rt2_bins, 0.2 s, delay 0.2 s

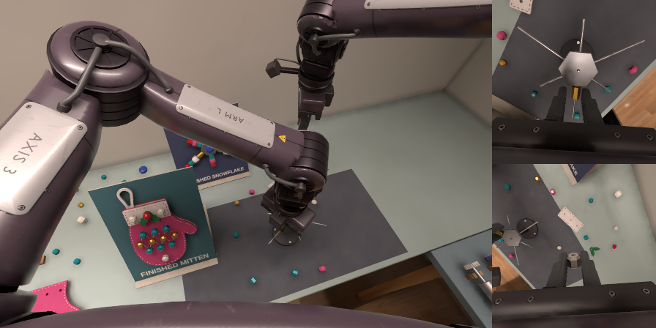R 559 -127 1073, 0 0 -100, 99 -11 0, 19. L 357 -83 924, 0 0 -100, -65 -76 0, 22. Base. Head 2 54. Camera 130 0 1507, 58 2 -82, 3 -100 0

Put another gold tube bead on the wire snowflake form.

0 128 128 128 128 128 128 255 144 145 134 132 132 154 188 128 128 128 128 128
